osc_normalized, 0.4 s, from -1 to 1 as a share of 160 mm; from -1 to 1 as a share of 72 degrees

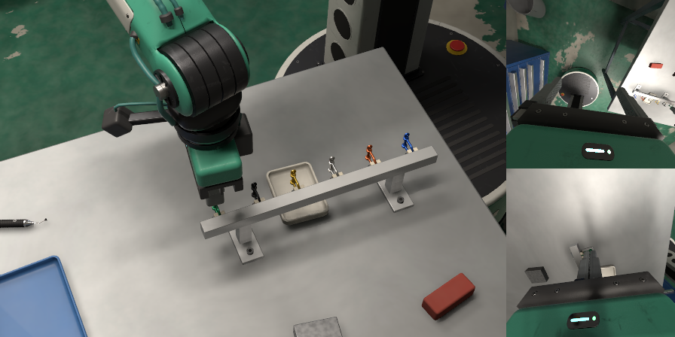R 381 -609 78, 1 0 -100, -98 22 -1, 1. L 574 -73 321, 0 0 -100, 0 -100 0, 110. Camera 883 -813 887, -51 26 -82, 47 88 -1

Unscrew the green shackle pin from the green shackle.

[-0.001, 0.000, 0.001, 0.001, -0.001, 0.622, 1.00, 0.000, -0.001, 0.000, 0.000, 0.000, 0.000, -1.00]
